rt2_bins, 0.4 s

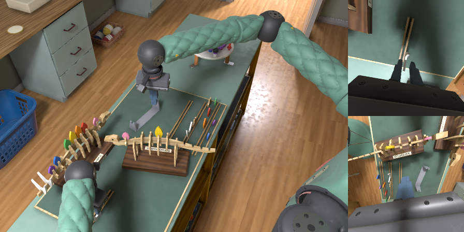R 724 160 274, 0 0 -100, 78 63 0, 0. L 611 529 90, 0 0 -100, -92 -40 0, 20. Camera 77 653 1069, 50 -46 -73, -67 -74 0

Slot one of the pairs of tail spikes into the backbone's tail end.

0 128 128 128 128 128 128 255 128 128 108 127 127 125 209
